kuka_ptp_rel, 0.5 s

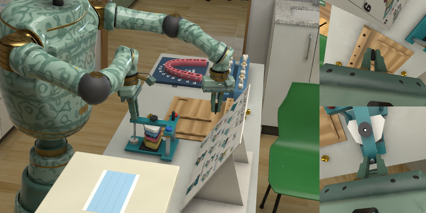R joints 90 15 -94 119 107 -108 128, 357 0 129, 17 3 -98, 20 -98 0, 19. L joints 92 25 -91 63 120 -103 8, 595 187 129, 1 0 -100, -89 -45 -1, 10. Torso joints 360. Base. Camera 1062 -1510 974, -34 83 -44, 92 40 4

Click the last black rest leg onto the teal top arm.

R: PTP_REL {A1 -0.16, A2 -0.07, A3 -0.06, A4 -0.11, A5 -0.15, A6 0.01, A7 -0.04}
L: PTP_REL {A1 4.31, A2 -9.23, A3 -3.30, A4 13.39, A5 3.15, A6 0.81, A7 21.56}
L: GRIP(0.4)
SET_torso({t1 0.9})
